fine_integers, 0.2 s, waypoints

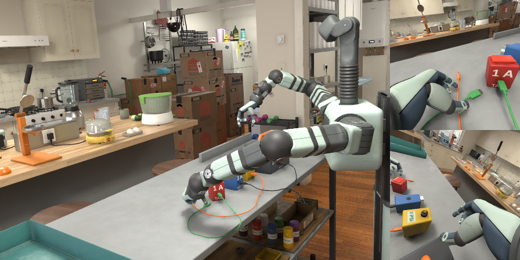R 455 -300 230, -4 36 -93, 100 8 -1, 29, tips 12 11 104, 13 68 106, 5 37 62, -9 34 56. L 599 161 36, -26 -59 -77, -91 42 -1, 23, tips 12 -15 105, 13 -64 105, 5 -37 62, -8 -34 55. Base. Camera 303 1437 573, 22 -96 -20, -98 -21 -7
45463,-30009,22973,-19288,-20850,-3488,2891,1248,1068,10445,1283,6772,10568,528,3667,6213,-856,3412,5557,59878,16093,3626,13556,-21152,5015,2328,1243,-1465,10483,1275,-6445,10535,508,-3662,6229,-831,-3393,5505,0,0,0

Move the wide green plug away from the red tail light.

45458,-30008,22970,-19287,-20849,-3484,2902,1309,1066,10464,1283,6790,10569,529,3668,6224,-854,3412,5567,59623,15454,3350,13562,-21145,5016,1935,1243,-1766,10483,1274,-6245,10535,508,-3667,6244,-829,-3393,5515,1,-12,-1
